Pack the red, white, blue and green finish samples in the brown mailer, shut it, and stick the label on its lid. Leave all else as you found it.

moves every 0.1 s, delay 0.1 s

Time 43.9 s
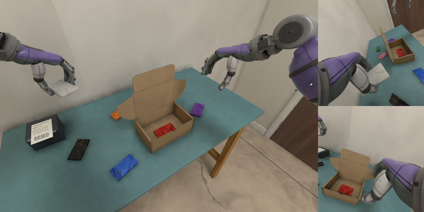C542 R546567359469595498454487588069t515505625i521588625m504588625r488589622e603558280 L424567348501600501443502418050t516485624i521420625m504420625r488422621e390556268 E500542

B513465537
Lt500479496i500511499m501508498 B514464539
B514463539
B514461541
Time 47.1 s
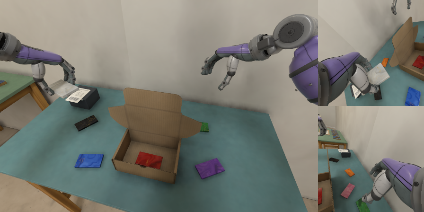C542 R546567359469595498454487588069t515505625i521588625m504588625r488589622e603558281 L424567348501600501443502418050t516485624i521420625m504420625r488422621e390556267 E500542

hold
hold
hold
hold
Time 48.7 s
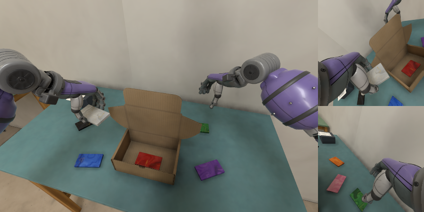C542 R548596367481598501478494597069t515505625i521588625m504588625r488589622e599567279 L450586335500600501450501413050t515485624i521420625m504420625r488421621e392567262 E500542

R502548511498515493500 L542530483500492500500
R501547508499516493500 L542530487499491500500
R499544503499516492500 L544531491499490500500t501479496i500511499
R498537499498514493500 L544529496500491500500
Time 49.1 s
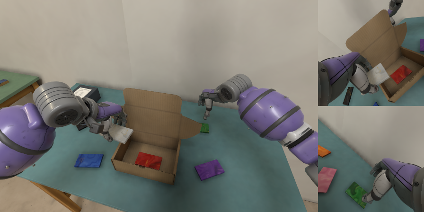C542 R549617372492600501499499600069t515505625i521588625m504588625r488589622e590574281 L468599328501600500461500408050t515485624i521420625m504420625r488421621e401578264 E500542

R498526497499510495500 L542527499500492500500
R498516497500506497500 L538524501500492500500
R499507498500503498500 L528517501500494500500
L517511501500497500500
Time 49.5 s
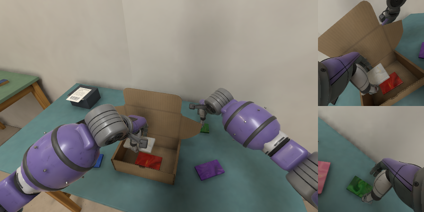C542 R549628371499600500514500599069t515505625i521588625m504588625r488589622e584579281 L484610327501600500472500404050t515485624i521420625m504420625r488421621e418589268 E500542

L507505501
L502502500
hold
hold
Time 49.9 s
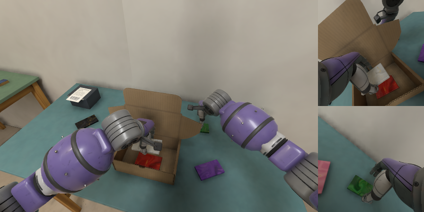C542 R549629371500600500516500599069t515505625i521588625m504588625r488589622e583580281 L491614327500600500476500403050t515485624i521420625m504420625r488421621e422591269 E500542

R500502500 L499505500500499501500
R500505500 L499511500
R499511499e500500500 L499520500
R499514499 L499527500
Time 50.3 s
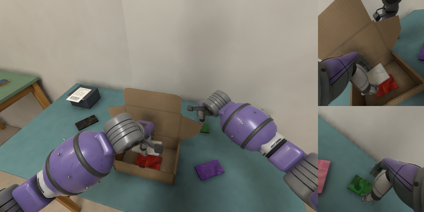C542 R548631371500600500516500599069t515505625i521588625m504588625r488589622e583580281 L490617327500600500477500403050t515485624i521420625m504420625r488421621e422592268 E500542

R500515500 L500531500501500500500
R500515500 L500531500
R500513499 L500528499
R499510500t500502500i500498500m500497500r500498500 L500522500t501484497i500508499m500506498r499501500
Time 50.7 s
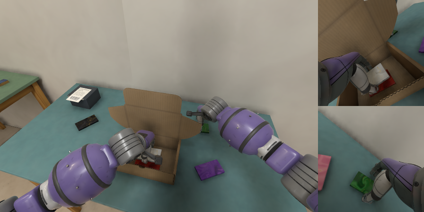C542 R549637370500600500516500599069t515505625i521588625m504588625r488589622e582581281 L490630327500600500477500403050t515485624i521420625m504420625r488421621e422595263 E500542

R499507500t500508500i500492500m500492500r500492500 L500516500t500495500i500503500m500502500r500501500
R500505500t500511500i500488500m500488500r500489500 L500511500t500501500i500499500m500499500r500499500
R501503500t500511500i500489500m500489500r500489500 Lt500501500i500499500r501498500
Rt500503500i500495500m500495500r500495500 Lt500501500i500498500m500498500r500497500
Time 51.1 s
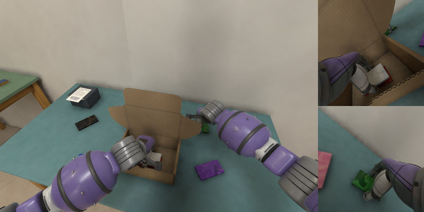C542 R548640370500600500516500599055t515511625i521581626m504581625r488582622e581582280 L490636327500600500477500403052t515487624i521420626m504420625r488421621e422596260 E500542

Rt500504500i500499500m500500499r500496500 L500500500t500502500i500497500m500497500r500497500
R500501500499500500500t500512498i500495499m500499499r500498499 Lt500506500i500494500m500494500r500494500
Rt501521497i500491499m500496499r500497499 Lt500508500i500494500m500494500r500492500
R500500500i499490498 Lt500506500
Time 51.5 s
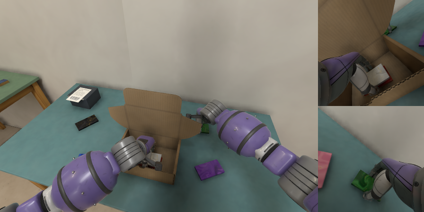C542 R548640370500600500516500599051t516513624i521578625m504579625r488577622e581582280 L490637327500600501477500403061t515491624i521414626m504415625r488416622e422596260 E500542

Rt500522496i499488498m501492499r500498500
R500499500 L500499500
R500494500 L500494500
R501487500r500497500 L500487500
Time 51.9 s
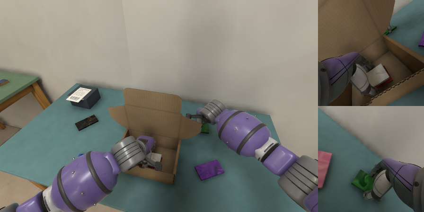C542 R548640370500600499516500599050t516514624i521578625m504578625r488578622e581582280 L490637327500600500477500403068t515495625i521412626m504412625r488411621e422596260 E500542

R503478500500500501500 L500479500e497494509
R507473499499500502500 L499473500
R520472496498501503500 L498470500
R533475494497501505500 L497471498
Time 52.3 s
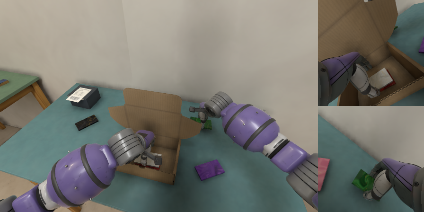C542 R550632370499600499516501599050t515514624i521578625m504579626r487576622e584580280 L490628327500600501477501403068t515495625i521412626m504412625r488411621e421594263 E500542

R539479492496500506500 L493472493
R538481493496500506500 L487474488
R527486495497501505500 L475483481499498500500
R517491497498501503500 L464491477499497500500
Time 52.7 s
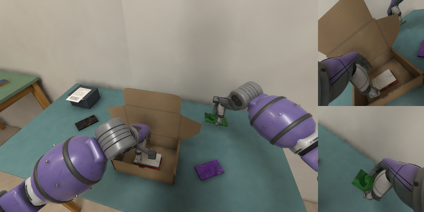C542 R566622367490599494516508598050t515514624i521578625m504579626r487576622e595574276 L486615323500600501477501403068t515495625i521412626m504412625r488411621e418592265 E500542

R508496498 L455495485500496500500
L450495499500494500500
L451495514499493500500e468476487
L453496523499492500500e475477493
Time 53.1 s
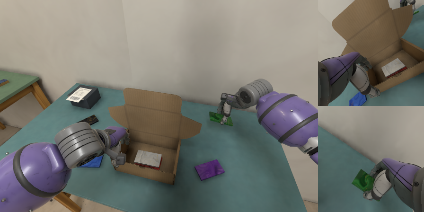C542 R569620366488599493517509598050t515514624i521578625m504579626r487576622e598573275 L466613319500600500485500401068t515495625i521412626m504412625r488411621e404586255 E500542

L457504527500488500500e485486495
L459514527500485501500
L469524522500484501500
L478529517501483500500
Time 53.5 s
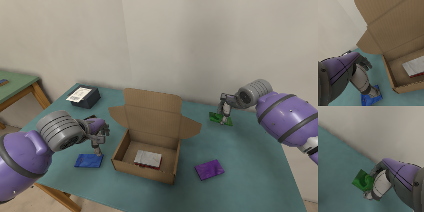C542 R569620366488599493517509598050t515514624i521578625m504579626r487576622e598573275 L448616330500600499503500400068t515495625i521412626m504412625r488411621e396580253 E500542

L488526510501487500500
L494517504500492500500
L498508501500496501500
hold
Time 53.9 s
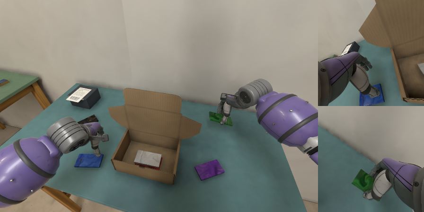C542 R569620366488599493517509598050t515514624i521578625m504579626r487576622e598573275 L443625334500600500520500402068t515495625i521412626m504412625r488411621e399584251 E500542

hold
hold
hold
B498504497
B493509492
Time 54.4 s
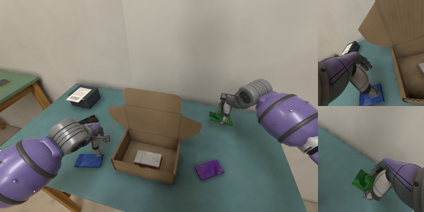C542 R569620366488599493517509598050t515514624i521578625m504579626r487576622e598573275 L443626334499600500520500402068t515495625i521412626m504412625r488411621e400584251 E500542

B489516486
B485522480
B481528476
B478532472
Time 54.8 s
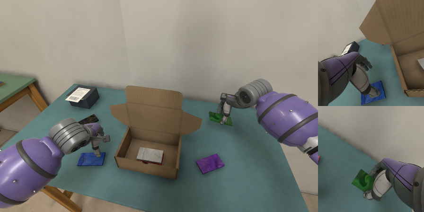C542 R569620366488599493517509598050t515514624i521578625m504579626r487576622e597573275 L443625334499600500520500402068t515495625i521412626m504412625r488411621e400584251 E500542

L499500500 B477535470
B476535469
B476535469
B478533471
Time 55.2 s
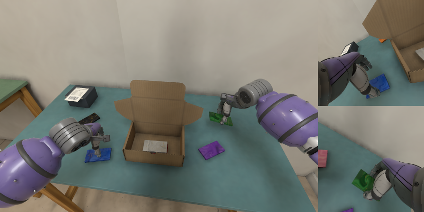C542 R569620366488599493517509598050t515514624i521578625m504579626r487576622e598573275 L443626334499600500520500402068t515495625i521412626m504412625r488411621e400584252 E500542

Rt501521497i501488499m499492498r500498500 B480531473
B482528476
B485522480
B489516486
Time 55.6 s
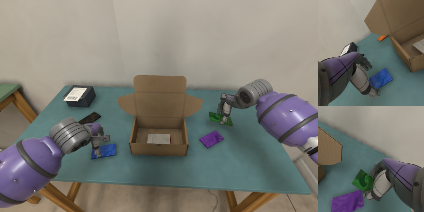C542 R569620366488599493517509598050t515514624i522578626m503579626r487575622e599573277 L443626334499600500520500402068t515495625i521412626m504412625r488411621e402584252 E500542

B493509491
Ri499487498r500498500
hold
hold
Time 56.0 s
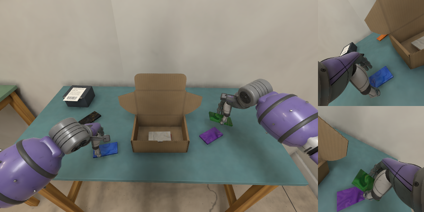C542 R569620366488599493517509598050t515514624i522578626m503578625r487574622e598573275 L443626334499600500520500402068t515495625i521412626m504412625r488411621e400584252 E500542

hold
hold
hold
hold
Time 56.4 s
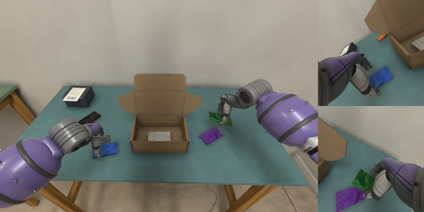C542 R569620366488599493517509598050t515514624i521578626m503578625r487574622e598573275 L443626334499600500520500402068t515495625i521412626m504412625r488411621e400584252 E500542

R497499496 L501504505500499500500
R492497490 L501508509
R485495481501499499500 L501509511500498499500
R478493475501498499500 L500508510
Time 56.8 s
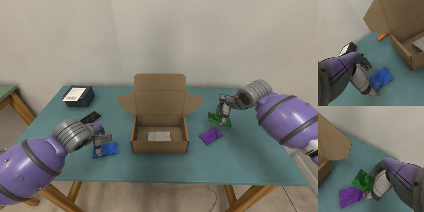C542 R567619363489599493517509598050t515514624i521578626m503578625r487574622e599573274 L443628336500600499521500402068t515495625i521412626m504412625r488411621e401585253 E500542

R470490471501497498500 L500505506500499500500
R463487471501497498500
R458486476501496498500
R454485482501495498500
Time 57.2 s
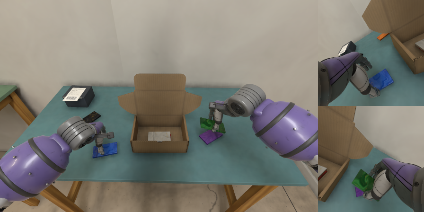C542 R553615351492600495513506599050t515514624i521578626m503578625r487574622e601575270 L444630339500600499523499403068t515495625i521412626m504412625r488411621e403586254 E500542

R452485489501495497500
R451487495502495497500
R449493500502496498500e469505523
R450499504501496498500
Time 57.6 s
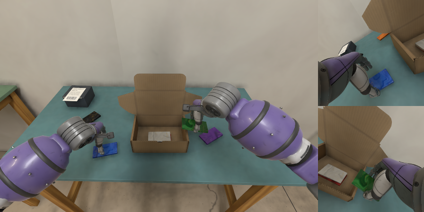C542 R533609347496600497506503600050t515514624i521578626m503578625r487574622e592578276 L444630339500600499523499403068t515495625i521412626m504412625r488411621e403586254 E500542

R449504508501497498500
R451507510501497498500
R457509510501497499500
R463509509501498499500
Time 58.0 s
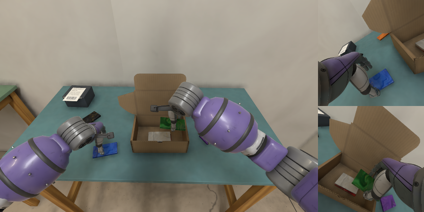C542 R512611350499600498501502600050t515514624i521578626m503578625r487574622e576580285 L444630338500600499523499403068t515495625i521412626m504412625r488411621e404586254 E500542

R473508507501499500500t500521497m501492498
R484505505501499500500
R494502502
R498500501
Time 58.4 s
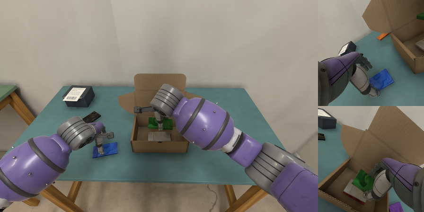C542 R502614353500600499500501600050t515514625i521578626m503578625r487574622e565581288 L444629339500600499523500403068t515495625i521412626m504412625r488411621e404586254 E500542

R500500500
hold
R500501500
R500504500 L500502500
R499510499501501500500 L499505500501500500500
R499518499e501504496 L499510499
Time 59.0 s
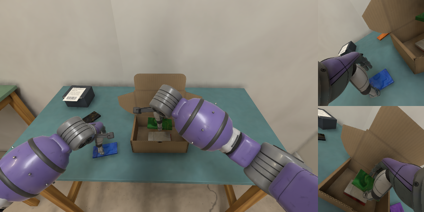C542 R502615353500600500499500600050t515514625i521578626m503578625r487574622e564581288 L443630339500600500523500403068t515495625i521412626m504412625r488411621e403587254 E500542

R500525499 L499514499
R501528500 L500516500500499500500
R500529500 L500515501
R500525500 L500513500
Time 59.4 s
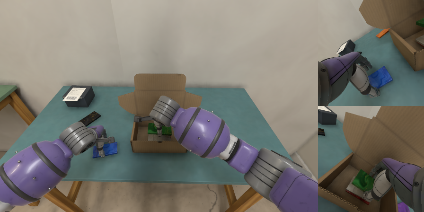C542 R501624353500600500500500600050t515514625i521578626m503578625r487574622e564584286 L443635338500600500523500403068t515495625i521412626m504412625r488411621e404588253 E500542

R500519500t500516498i499490499m500494499 L500510500t500497500i500502500m500503500r500503500
R500514500t500506500i500497500m500498500r500499500 L500508500t500492500i500508500m500508500r500509500
R500510500t500499500i500501500m500501500r500501500 L500505500t500488500i500511500m500512500r500512500
R500505500t500499500i500501500m500501500r500502500 L501503500t500489500i500511500m500511500r500511500
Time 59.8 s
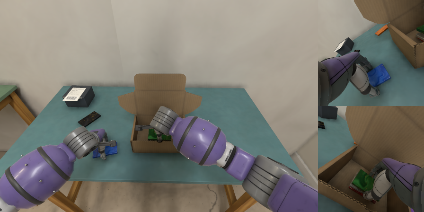C542 R501633353500600500500500600051t515513625i521578626m503578625r487574622e563587283 L443640339500600500524500403062t515492625i521414626m504415625r488414622e406589252 E500542

Rt500498500i500503500m500503500r500503500 Lt500498500i500500499m500500499r500504500
Rt500498500i500503500m500503500r500504500 Lt500491499i500502499m500500499
Rt500495500i500506500m500506500r500509500 Lt501482497i500506499m500502499r500502500
Rt500493500i500508500m500508500r500517500 Lt501480497i500508499m500504499
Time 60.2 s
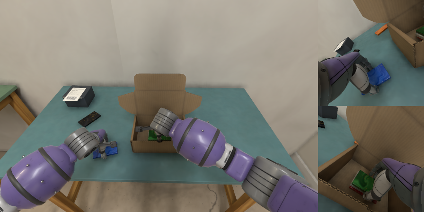C542 R501634353500600501500499600054t515511625i521581626m503580625r487575621e563587283 L443641339500600500524500403053t515488625i521420625m504420625r488422622e406590252 E500542

Rt500495500i500506500r500516500 Lt501479496i500512499m500508499
Rm501503500r500508500
Rr501500500
R500496500r500497500 L499497500m501507499
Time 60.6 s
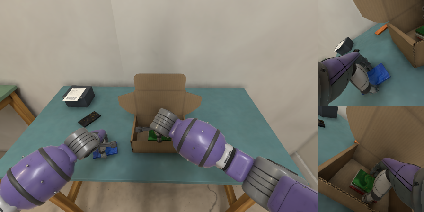C542 R501635353500600501500499600069t515505625i521589626m503588625r487592621e563587283 L443641338500600500524500403050t516486624i521421625m503421625r488421622e406590252 E500542

R500490500 L499491500
R500483500t500501500 L500483501
R500475500 L502475501500501500500
R502469499500500501500e506490508 L505468502500503500500
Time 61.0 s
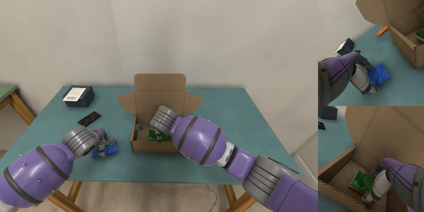C542 R501632353500600501500499600069t515505625i521589626m504588625r487589621e563586284 L443638338500600500524500403050t516486624i521421625m504421625r488421622e405589252 E500542

R504468497500501502500e510490506 L510462504500506500500
R510470492500502505500t500504500i500497500m500495500r500495500 L518460507500508500500
R518472484500502509500t500509500i500492500m500489500r500489500 L530461509500508500500
R529476478501504514500t500511500i500490500m500488500r500488500 L541467509499506500500e520498532
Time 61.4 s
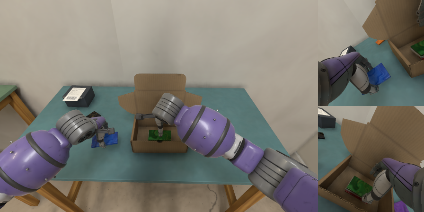C542 R502619352497600501501499600068t515505625i521589626m504588625r487589621e568583286 L446624340500600501518501402050t516485624i521421625m504421625r488421622e404585258 E500542

R540478475502506520500t500510500i500490500m500488500r500488500 L548473509500505500500
R546478482502507522500t500510500i500489500m500488500r500488500 L549483510500504500500
R549475496501507522500t500509500i500488500m500495500r500495500 L552492511500503500500
R548474508501506521500t500508500i500493500m500495500r500495500 L553498513500503500500
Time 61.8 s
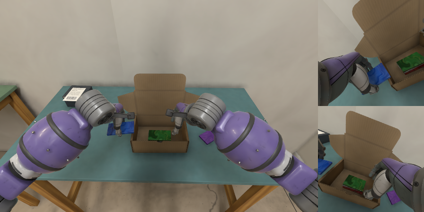C542 R515608343474597504508498600044t515517625i521577626m504574625r487575622e588585272 L464611344500600501509501400050t516485624i521421625m504421625r488421622e415586271 E500542

R544476512502506519500t500504500i500496500r500498500e536483475 L552504513500504500500
R537480511502505515500t500501499i500497499e528485481 L550507513500504500500t499480497r500504499
R525486507501503510500t500501500i500499500 L546508512500503499500
R514492504500502506500 L538509509500502499500
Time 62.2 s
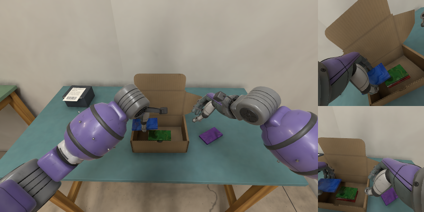C542 R535596347446584511519499598027t515525625i521567626m504567625r487568622e603578261 L489611350500600500503500400050t516486624i521421625m504421625r488421622e433586281 E500542

Ri500501500 L525505507501502500500
L514504504
hold
L501500500
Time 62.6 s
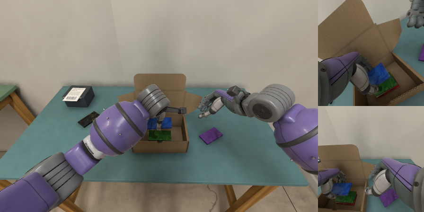C542 R539594348442580512520501598026t515526625i521567626m504567625r487568622e606577260 L501614353500600500500500400050t514486624i522421625m504420625r488424621e443586284 E500542

Lt502479497i499512499
hold
L500503500
L500508500500500499500
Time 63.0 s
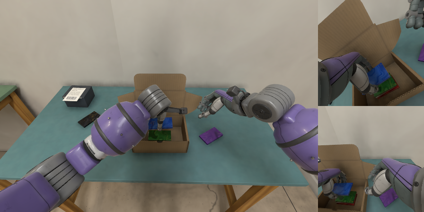C542 R539594348442581512520501598027t515526625i521568625m504567625r487568622e606577260 L501614353500600500500500400050t515485624i521421626m504420625r488424621e443586284 E500542

L500517500e498503496
L500526500e498505494
L500530500e500507492
L500529499e501507492
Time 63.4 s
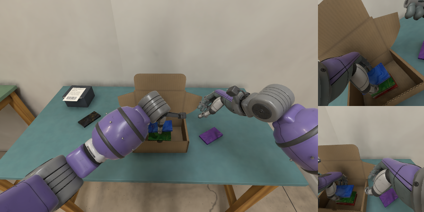C542 R539594348442581512520500598027t515526625i521568625m504567625r487568622e606577260 L502621353501600500500500400050t515485624i521421626m504420625r488424621e443588282 E500542

L500522500t500489498i500507499m500505499
L500516499t500499500i500501500m500501500r500501500
L500511500t500501500i500499500m500499500r500499500
L500504500t500501500i500498500m500498500r500498500
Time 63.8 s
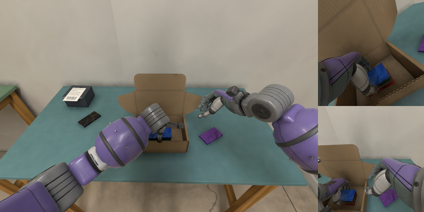C542 R539594348442581512520500598027t515526625i521568625m504567625r487568622e606577260 L502630353501600500500500400050t515486624i521421626m504420625r488424621e443590280 E500542

Lt500501500i500497500m500497500r500496500
Lt500502500i500497500m500497500r500495500
Lt500508500i500493500m500493500r500488501
Lt500507500r500487500
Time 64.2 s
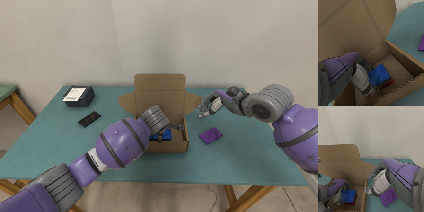C542 R539594348442581512520501598027t515526625i521568625m504567625r487568622e605577260 L502632353501600500500500400056t515489624i521418626m504417626r488421621e443591279 E500542

Lt500505500r500492501
R501500500 L500499500
R504500503501500502500 L500495500
R508501506501500504500 L500488500r500501500
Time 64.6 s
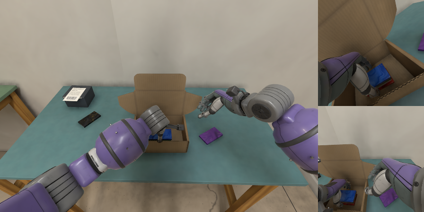C542 R539594348442581512520500598027t515526625i521568625m504567625r487568622e606577260 L501632353501600500500500400068t515495624i521412626m504412626r488410622e443591279 E500542

R515502511502501508500 L500480500
R523502517503502511500 L500474500
R530501523503502514500 L500470499501500500500
R532501527504502515500 L500470496503500500500t500498500i500501500m500502500r500502500
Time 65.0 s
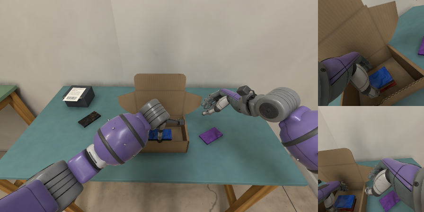C542 R543594352435575514521500598027t515526625i521568625m504567625r487568622e607577257 L502626353501600500500500400069t515495624i521412626m504412626r488411622e443589281 E500542

R526500529504502515500 L498469490506500500500t500492500i500507500m500508500r500508500
R516499528504502514500 L497466484510499500500t500488500i500511500m500512500r500512500e487500498
R505498522503502511500 L496464475515499501500t500489500i500511500m500512500r500512500
R499499513502502508500 L495463468518500501500t500490500i500512500m500512500r500512500
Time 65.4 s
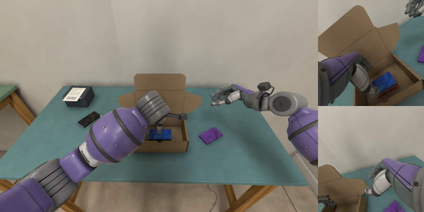C542 R555593365420556520524500597027t515526625i521568625m504567625r487568622e605578259 L501610349501600510501510400055t515489625i521418626m504419626r488418622e439588281 E500542

R498499506 L495460468517500500500t500490500i500511500m500506500r500507500
L496459474514500500500t500491500i500506500m500506500r500505500
L499460497510500501500t500500499m500502499r500504500
L501461521507500501500t501494499i500506499m500506499r500503500e506482521
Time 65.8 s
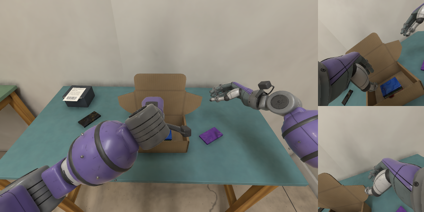C542 R555593369416550522525500597027t515526625i521568625m504567625r487568622e603579262 L499593338500594534501534406031t515477625i521431626m504429626r488429622e434590278 E500542

L503464535505500500500t500501500i500502500m500501500e509478525
L503465540504500500500t500492499i500505499m500502500e510477523
L503468541504500500500t500501500i500498500m500499500e511477521
L503468541504500500500t500500501
